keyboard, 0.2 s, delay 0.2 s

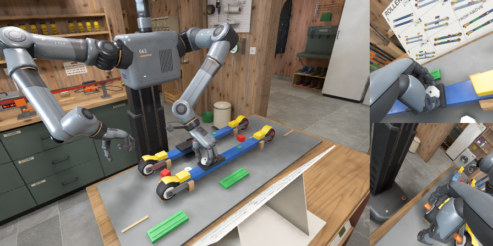R -286 439 642, 2 100 0, 67 -1 74, 66, tips 17 5 124, 27 88 125, 6 88 125, -13 41 66. L 46 486 628, 1 100 0, -82 1 57, 21, tips 16 -27 123, 25 -64 125, 6 -66 124, -13 -40 62. Base. Camera 576, -3 45 89, 100 6 0

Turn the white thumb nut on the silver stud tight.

L> a1 f1 e23 x15 index 1 -1 0 ring 0 -1 -1
